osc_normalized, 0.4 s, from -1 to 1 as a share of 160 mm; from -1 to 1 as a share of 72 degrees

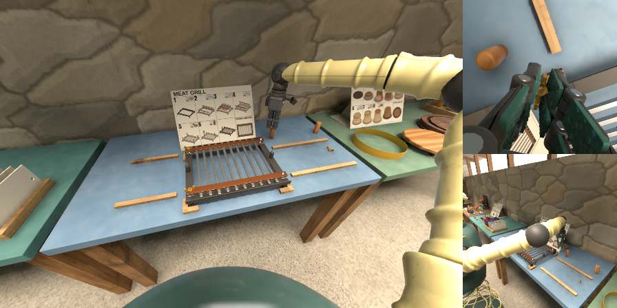R 821 -207 132, 0 0 -100, -90 44 0, 11. Base. Head 0 41. Camera 135 -1 523, 76 0 -65, 0 -100 0

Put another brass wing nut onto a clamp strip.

[-0.109, 0.150, 0.000, 0.001, 0.003, 0.391, 1.00, 0.000, 0.000, 0.000, 0.000, 0.000]
